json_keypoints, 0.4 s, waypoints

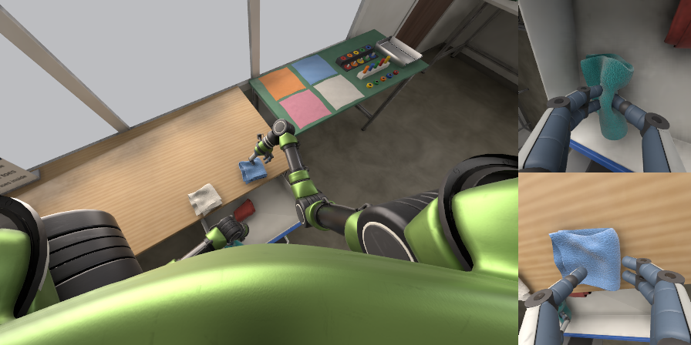R 507 -45 869, -5 16 -99, 29 -94 -17, 50, tips 0 -34 146, 12 33 147, -12 33 147. L 145 118 750, -22 34 -91, 33 -85 -40, 8, tips 0 15 144, 12 -10 146, -12 -11 146. Base. Head -5 66. Camera 91 -5 1663, 41 -4 -91, -9 -100 0
{"right": {"points": [512.3, -64.5, 987.2, 496.6, -12.0, 875.0, 516.5, -77.5, 863.1], "thumb": [0.0, -33.9, 145.7], "index": [11.5, 32.7, 146.7], "middle": [-11.5, 32.6, 146.7]}, "left": {"points": [170.7, 76.3, 859.4, 149.4, 105.6, 744.1, 140.1, 129.7, 755.4], "thumb": [0.0, 14.7, 144.2], "index": [11.5, -9.8, 146.4], "middle": [-11.5, -11.1, 145.9]}, "base": [0.0, 0.0, 0.000], "head": [-0.087, 1.150]}

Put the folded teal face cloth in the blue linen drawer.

{"right": {"points": [512.5, -64.2, 987.2, 496.8, -11.7, 874.9, 516.6, -77.2, 863.0], "thumb": [0.0, -34.0, 145.6], "index": [11.5, 33.2, 146.6], "middle": [-11.5, 32.7, 146.6]}, "left": {"points": [177.4, 61.9, 835.8, 154.6, 95.6, 722.5, 148.0, 112.6, 730.6], "thumb": [0.0, 3.9, 140.0], "index": [11.5, -0.1, 142.5], "middle": [-11.5, -3.3, 143.3]}, "base": [0.1, 0.0, 0.000], "head": [-0.086, 1.150]}
